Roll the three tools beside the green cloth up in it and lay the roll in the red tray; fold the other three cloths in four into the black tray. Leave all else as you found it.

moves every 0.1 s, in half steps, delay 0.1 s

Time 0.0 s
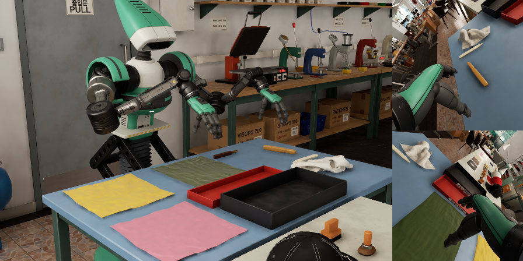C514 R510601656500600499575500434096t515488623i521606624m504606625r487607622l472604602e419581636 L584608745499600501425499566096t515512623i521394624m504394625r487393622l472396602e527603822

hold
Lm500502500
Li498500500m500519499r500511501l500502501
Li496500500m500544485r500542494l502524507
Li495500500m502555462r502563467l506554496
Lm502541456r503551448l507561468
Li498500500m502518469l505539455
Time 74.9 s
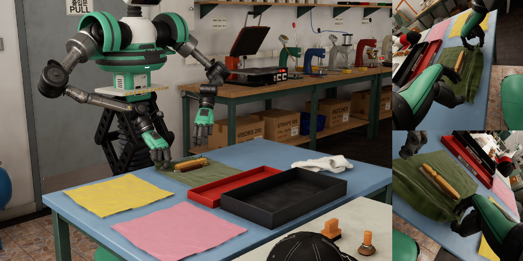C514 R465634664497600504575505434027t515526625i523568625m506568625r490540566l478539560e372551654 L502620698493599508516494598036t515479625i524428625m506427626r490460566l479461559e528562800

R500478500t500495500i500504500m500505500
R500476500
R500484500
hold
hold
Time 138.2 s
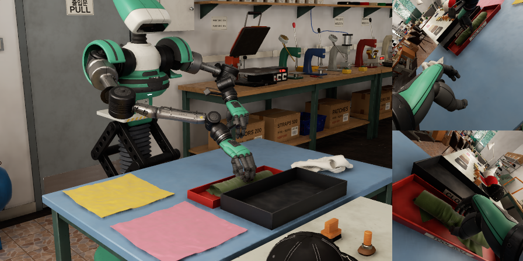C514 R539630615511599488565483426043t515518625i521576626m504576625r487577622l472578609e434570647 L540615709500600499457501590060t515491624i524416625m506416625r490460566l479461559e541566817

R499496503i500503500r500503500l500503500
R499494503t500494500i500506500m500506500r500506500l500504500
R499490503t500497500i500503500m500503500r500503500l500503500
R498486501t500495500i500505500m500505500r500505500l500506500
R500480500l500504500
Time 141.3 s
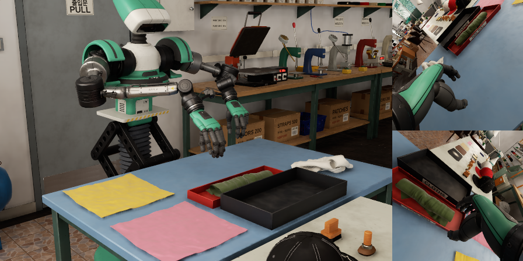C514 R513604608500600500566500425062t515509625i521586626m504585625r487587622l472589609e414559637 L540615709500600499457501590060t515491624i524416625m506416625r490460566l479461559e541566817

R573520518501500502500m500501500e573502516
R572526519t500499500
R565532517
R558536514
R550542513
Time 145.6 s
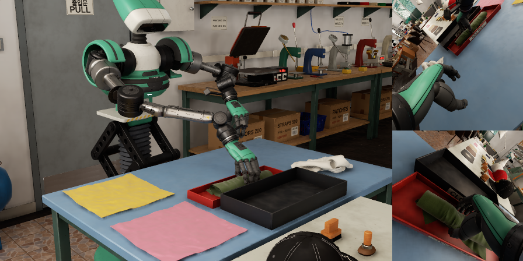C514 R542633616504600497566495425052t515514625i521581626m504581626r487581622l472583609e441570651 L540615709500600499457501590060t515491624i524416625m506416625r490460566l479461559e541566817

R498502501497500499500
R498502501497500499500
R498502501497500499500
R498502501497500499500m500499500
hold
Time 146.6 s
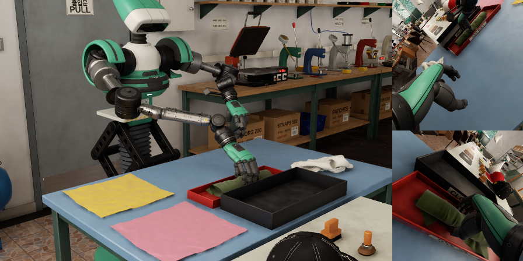C514 R541634616507600493566490425039t515522623i521576625m504578625r487576622l472577609e439571650 L540615709500600499457501590060t515491624i524416625m506416625r490460566l479461559e541566817

R498506501499500498500t500505500i500496500r500495500l500496500
R500500500500500500500t500501500m500498500
Rt500501500r500496500l500497500
Rm500498500r500496500
hold
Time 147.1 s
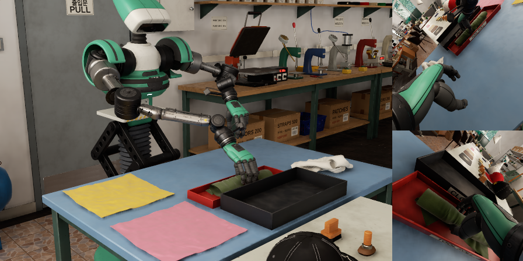C514 R541634616507599493566490425037t515522624i521575625m504575625r487572622l472572609e439571650 L540615709500600499457501590060t515491624i524416625m506416625r490460566l479461559e541566817

hold
Rt500504500l501499500
Rm500499500
Rt500503500r501499499l500501500
Rt500499500i500499500r501498499l500499500
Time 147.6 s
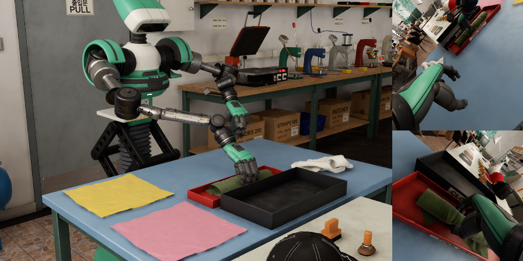C514 R541634616507599493566490425037t515522624i521575625m504574625r487572622l473572609e439571650 L540615709500600499457501590060t515491624i524416625m506416625r490460566l479461559e541566817

Ri500495500m500496500l500495500
Rr500499500l500495500
Ri500495500m500496500l500495500
Ri500494500m500495500l500495500
Rt499500500l500494500
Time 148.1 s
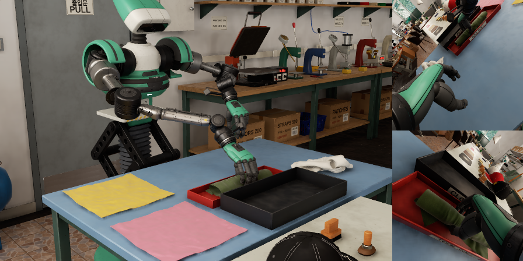C514 R541634616507599493565490425037t515520624i521572626m504571625r488571622l472565609e439571650 L540615709500600499457501590060t515491624i524416625m506416625r490460566l479461559e541566817

Ri500493500m500495500l500494500
Ri500493499m500495500l500494500
Rt500501500i500493499m500494500l500494500
Ri500492499m500494499l501494500
Rm500494499l501494500
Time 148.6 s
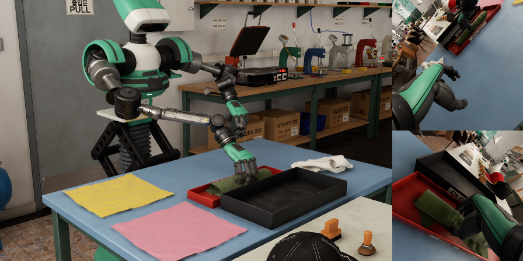C514 R541634616507599493565490425034t515517624i522566626m504566626r488571622l472556610e439571650 L540615709500600499457501590060t515491624i524416625m506416625r490460566l479461559e541566817

Ri499499499m500494499l501494499
Rt500503500m500494500l500494499
Rm500494500
Rt500507500i500497500m500498499r500499500l500507500
Rt500512499i500494499m501498498l501509500
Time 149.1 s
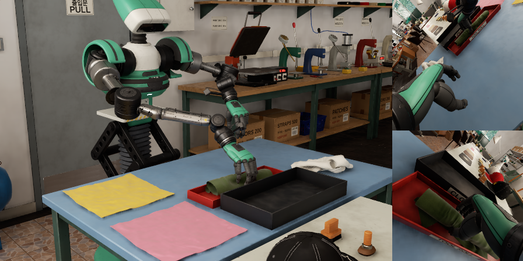C514 R541634616507599493566490425032t515516625i521565625m504562627r488570622l472551609e439571650 L540615709500600499457501590060t515491624i524416625m506416625r490460566l479461559e541566817

Rt500516497i500492498m501496497r500498500
Rt500515497i500492498l501502500
Rm500496499l500499500
Rr500498500
hold
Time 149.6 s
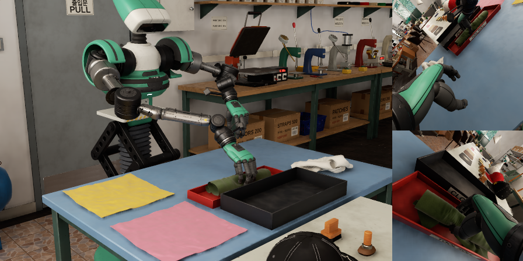C514 R541634616507599493566490425026t516521624i521563625m504561625r488568622l472558609e439571650 L540615709500600499457501590060t515491624i524416625m506416625r490460566l479461559e541566817

hold
R499496498r500498500
R499490498
R501480497497498499500
R502472499494498496500m500496499r500498500
R501462497491500495500t500513498i500492499
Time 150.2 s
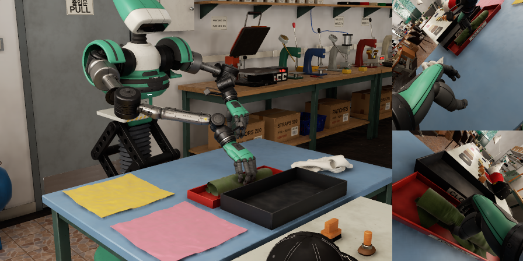C514 R541632616508599492566489426022t516523624i521562625m504560625r488565622l472558609e438570649 L540616709500600499457501590060t515491624i524416625m506416625r490460566l479461559e541566817

R501458497490500493500i500494499m500497499l500498500
R504454494489500490500t501508499i500493499r500498500l500498500
R505452491488500488500t501509498m500496499l500497500
R509454490486500489500i499493498m500495499
R510456489486500489500t501510498i499492498r500498499l500498500
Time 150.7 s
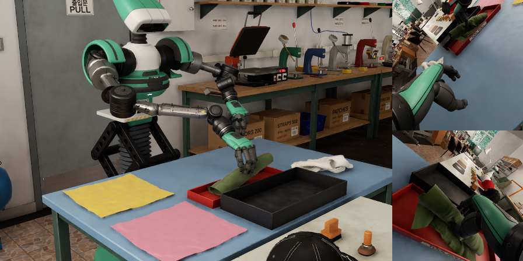C514 R543621614516597482565476427016t515527624i521559626m504558625r488563622l472555609e434569647 L540615709500600499457501590060t515491624i524416625m506416625r490460566l479461559e541566817

R514460483486500489500l500498500
R519460479486500489500t501511498m500495499
R524464474488500488500t501512497i500492497m500495498l500498500e512488501
R524470470489500490500i500491497m500494498e517488504
R525476467490500491500t500513497l500498500e520490506
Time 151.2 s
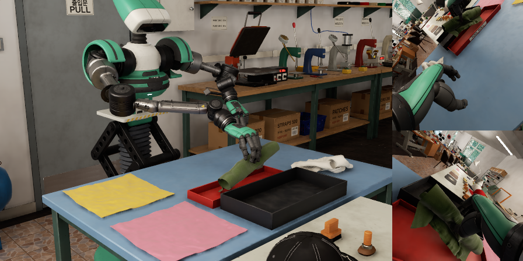C514 R548611608526592471561462431015t516527624i521558626m504556626r488561621l472552609e436566647 L540615709500600499457501590060t515491624i524416625m506416625r490460566l479461559e541566817

R528484468492500492500e527494512
R528488468493500494500e532494514
R529492467e537492519
R528494468497500497500e540490522
R528494468e543488527
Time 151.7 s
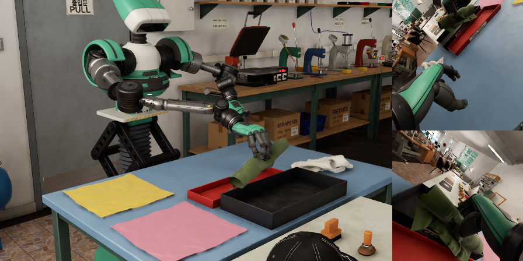C514 R555608599530589467560455433014t515527624i522557626m503556626r488561621l472551609e445564651 L540616709500600499457501590060t515491624i524416625m506416625r490460566l479461559e541566817

R525496472e543486529
R521498478497500499500
R514498483
R510498487
hold
